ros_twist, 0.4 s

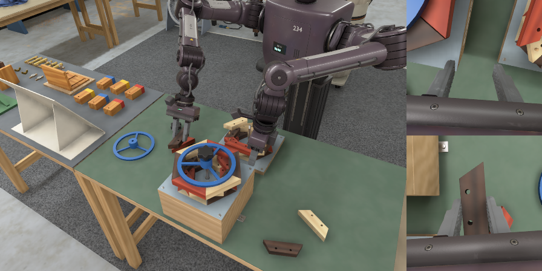R 641 -83 120, 39 14 -91, 34 -94 0, 32. L 557 194 155, 6 -14 -99, -92 -39 0, 52. Base. Camera 1103 593 822, -49 -58 -65, -73 68 -5

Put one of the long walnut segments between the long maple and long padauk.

right_twist: {linear: {x: -0.264, y: 0.121, z: 0.002}, angular: {x: -0.01, y: 0.00, z: 0.68}}
right_gripper: {position: 0.000}
left_twist: {linear: {x: 0.142, y: 0.257, z: -0.010}, angular: {x: -0.29, y: -0.13, z: 0.31}}
left_gripper: {position: 0.052}
cmd_vel: {linear: {x: 0.000, y: 0.000}, angular: {z: 0.000}}
